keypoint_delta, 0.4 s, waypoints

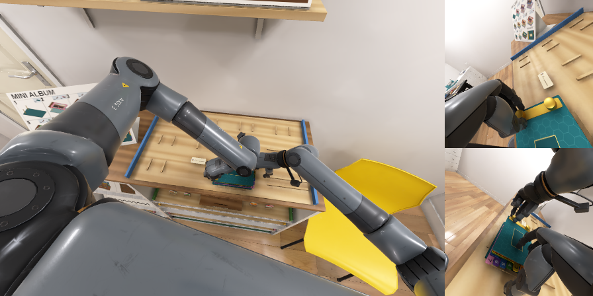R 141 647 310, -14 99 5, -94 -15 30, 47, tips 17 3 123, 27 90 125, 6 44 75, -13 40 67. L -24 636 296, 0 100 -1, 99 0 10, 14, tips 16 -32 123, 25 -62 124, 6 -62 124, -14 -43 56. Base. Head 19 56. Camera 706, 0 83 56, 100 0 0

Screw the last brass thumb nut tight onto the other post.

R499504500500499500508502497t500500499i499495500m500500500r500500500 L499499500500500516503500482t500502500i500498500m500499500r500500500 B500500500 E501500
